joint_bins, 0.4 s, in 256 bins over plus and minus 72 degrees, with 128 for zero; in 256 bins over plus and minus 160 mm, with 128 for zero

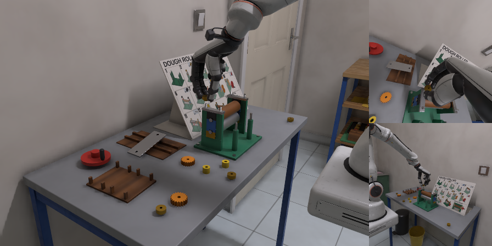R joints -10 -7 125 -43 39 42, 565 36 192, 0 -1 -100, 94 -33 0, 15, tips 22 48 176, 34 85 178, 8 83 178, -14 61 79, -31 60 72. Torso joints 483. Base. Camera 51 882 496, 54 -76 -38, -81 -58 1

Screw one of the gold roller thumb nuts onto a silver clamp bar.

129 127 132 128 121 133 0 128 128 128 128 128 128 128 128 128 128 128 128 128 128 128 128 128 128 128
